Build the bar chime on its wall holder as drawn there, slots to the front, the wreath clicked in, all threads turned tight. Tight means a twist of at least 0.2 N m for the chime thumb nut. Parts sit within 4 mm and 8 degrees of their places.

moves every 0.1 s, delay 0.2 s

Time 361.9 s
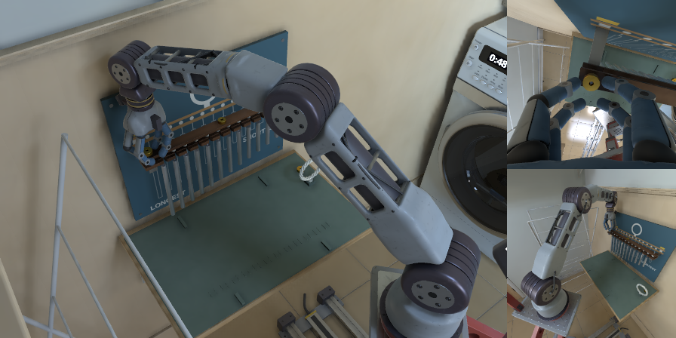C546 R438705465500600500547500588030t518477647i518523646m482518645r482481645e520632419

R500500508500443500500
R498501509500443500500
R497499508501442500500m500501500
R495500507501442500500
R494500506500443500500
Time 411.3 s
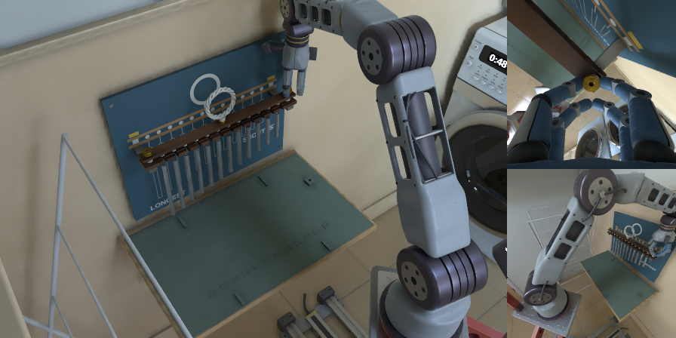C546 R527705526501600500537500593019t518483646i518518646m482507643r482494643e563620441

R493499495500557501500
R492500497500558500500t500507498i500489497m500499500r500501500
R491500498500558500500t500506498i500490497m500501500r500500501
R491500500500557500500t500506498i500492497m500502500r500498500
R492499502500557501500t500504499i500493498m500503501r500497501
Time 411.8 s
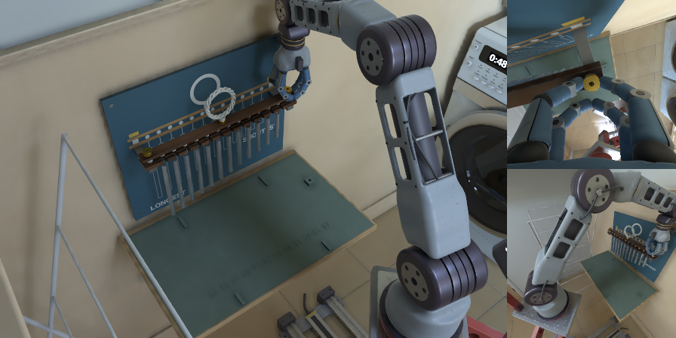C546 R523705523500600500599500514020t518483647i518518647m482507644r482493643e561620440

R492500504500555501500i500495498m500503501r500496501
R494500504500546500500i500494498
R496500503500534500500
R498500502500518500500
R500500500500506500500i500493498r500501500
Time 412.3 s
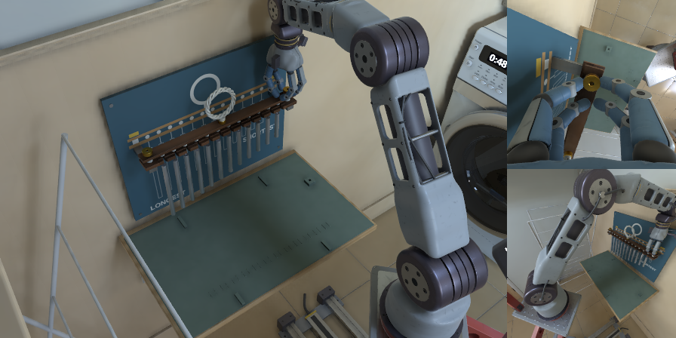C546 R519705525500600500567500426020t518482647i518519647m482511645r482489645e559622441

R500500500m500499500
hold
Rt500504499i500495499
R500500499500498500500t500501500i500498500m500501500
R500500499500495500500t500499500i500500499r500499500
